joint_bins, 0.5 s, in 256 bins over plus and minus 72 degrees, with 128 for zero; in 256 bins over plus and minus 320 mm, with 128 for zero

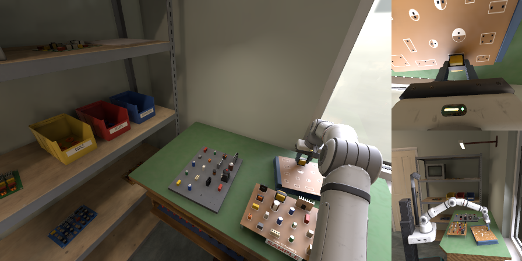R joints 13 54 58 3 56 -12, 794 -154 63, 22 -1 -98, 2 100 0, 37. Torso joints 406. Base. Camera 9 176 659, 81 25 -54, 30 -96 0

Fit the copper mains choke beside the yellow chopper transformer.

128 128 128 128 128 128 116 128 128 128 128
